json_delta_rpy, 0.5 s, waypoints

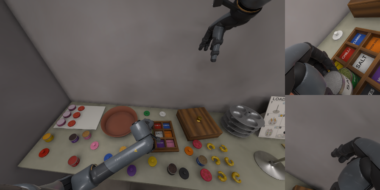R 577 -187 578, 0 0 -100, 100 0 0, 96, tips 17 -13 122, 29 106 123, 6 107 125, -18 107 121. L 461 20 111, -1 1 -100, -98 21 1, 40, tips 16 -18 124, 26 -74 125, 6 -75 125, -13 -42 57. Base. Camera 133 11 725, 73 10 -67, 14 -99 0

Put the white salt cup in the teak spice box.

{"right": {"position": {"x": -0.1, "y": 0.1, "z": -1.2}}, "left": {"position": {"x": 42.1, "y": -76.3, "z": -8.6}, "rotation": {"roll": -0.4, "pitch": 0.0, "yaw": -15.0}, "grip": 0.27, "thumb": {"thumb_x": 2.4, "thumb_y": -25.4, "thumb_z": -6.2}, "index": {"index_x": -0.9, "index_y": 14.1, "index_z": -3.0}, "middle": {"middle_x": 0.0, "middle_y": 13.2, "middle_z": -4.4}, "ring": {"ring_x": 0.2, "ring_y": 0.8, "ring_z": 0.4}}}
